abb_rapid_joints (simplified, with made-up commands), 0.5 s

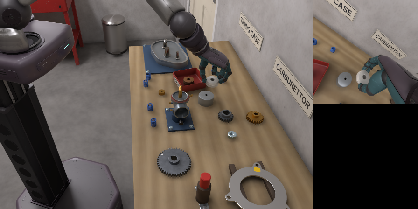R joints -46 62 -46 88 -81 -31 107, 648 190 130, 1 0 -100, 94 34 1, 38, tips 15 19 125, 24 71 125, 7 72 126, -10 41 58, -22 41 53. Torso joints 844. Base. Camera 714 -616 687, -24 72 -65, 95 31 -2
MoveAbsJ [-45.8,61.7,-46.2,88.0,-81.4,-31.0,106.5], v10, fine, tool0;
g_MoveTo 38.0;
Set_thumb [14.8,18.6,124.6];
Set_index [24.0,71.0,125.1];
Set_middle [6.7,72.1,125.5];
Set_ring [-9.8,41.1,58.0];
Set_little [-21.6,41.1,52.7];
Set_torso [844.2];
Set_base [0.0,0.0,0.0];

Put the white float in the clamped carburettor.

MoveAbsJ [-46.2,46.8,-51.5,108.0,-80.2,-36.8,89.5], v300, fine, tool0;
g_MoveTo 23.5;
Set_thumb [15.2,28.3,123.3];
Set_index [23.7,66.4,124.4];
Set_middle [6.6,67.0,124.3];
Set_ring [-10.3,42.4,55.9];
Set_little [-21.4,41.6,51.7];
